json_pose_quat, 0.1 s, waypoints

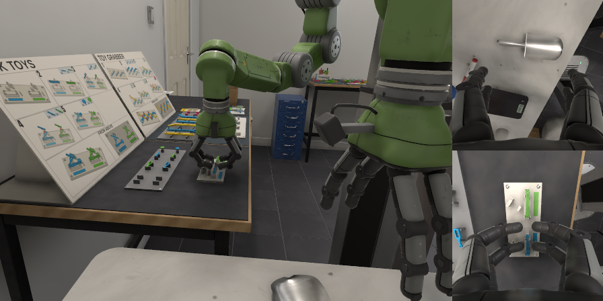R 400 9 823, -5 -17 -98, -97 24 0, 12, tips 18 -14 130, 18 14 131, -18 14 131, -18 -14 131. L 290 443 917, 0 0 -100, 0 -100 0, 126, tips 18 74 147, 18 -74 147, -18 -74 147, -18 74 147. Base. Camera 514 687 1108, -19 -92 -34, -98 19 4
{"right": {"position": [0.400, 0.009, 0.823], "rotation": [0.071, 0.615, -0.784, 0.054], "gripper": 0.012, "thumb": [0.018, -0.014, 0.130], "index": [0.018, 0.014, 0.131], "middle": [-0.018, 0.014, 0.131], "ring": [-0.018, -0.014, 0.131]}, "left": {"position": [0.290, 0.443, 0.917], "rotation": [0.001, 1.000, 0.000, -0.001], "gripper": 0.126, "thumb": [0.018, 0.074, 0.147], "index": [0.018, -0.074, 0.147], "middle": [-0.018, -0.074, 0.147], "ring": [-0.018, 0.074, 0.147]}, "base": [0.000, 0.000, 0.000]}

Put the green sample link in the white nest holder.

{"right": {"position": [0.400, 0.010, 0.828], "gripper": 0.017, "thumb": [0.018, -0.016, 0.131], "index": [0.018, 0.017, 0.131], "middle": [-0.018, 0.017, 0.131], "ring": [-0.018, -0.017, 0.131]}, "left": {"position": [0.290, 0.444, 0.917], "rotation": [0.000, 1.000, 0.000, 0.000]}}
